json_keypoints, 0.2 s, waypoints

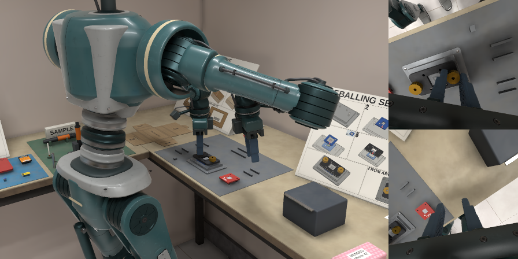R 285 -266 133, 10 -9 -99, -60 -80 1, 33. L 365 14 43, -1 0 -100, 70 71 -1, 23. Base. Camera -632 -934 638, 67 65 -35, 69 -72 -2
{"right": {"points": [273.4, -255.7, 251.5, 300.8, -245.3, 132.2, 269.3, -287.6, 132.9]}, "left": {"points": [365.7, 14.6, 162.8, 379.9, 29.5, 42.6, 349.9, -1.0, 42.9]}, "base": [0.0, 0.0, 0.000]}

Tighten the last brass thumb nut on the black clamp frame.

{"right": {"points": [273.5, -255.8, 251.4, 300.9, -245.4, 132.1, 269.4, -287.7, 132.9]}, "left": {"points": [365.5, 14.8, 162.8, 385.0, 35.0, 42.6, 344.5, -6.1, 43.0]}}
